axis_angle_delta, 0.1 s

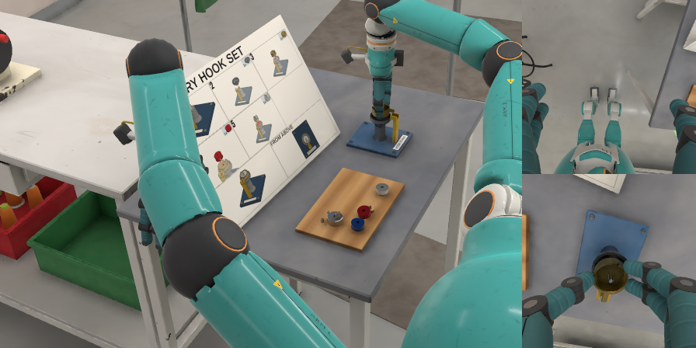R 413 -668 95, -1 -1 -100, 22 -97 1, 30, tips 0 -24 145, 12 23 146, -12 24 146. L 527 -35 268, 0 0 -100, 0 -100 0, 126, tips 0 75 145, 12 -74 147, -12 -74 147. Base. Camera 11 673 955, 38 -71 -59, -91 -42 -7

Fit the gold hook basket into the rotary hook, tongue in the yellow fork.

right position: 0.0 0.0 -0.5; gripper: 1.5; thumb: 0.0 0.8 -0.3; index: 0.0 -0.6 -0.1; middle: 0.0 -0.7 -0.2
left position: 0.0 0.0 0.0
base: 0.0 0.0 0.0
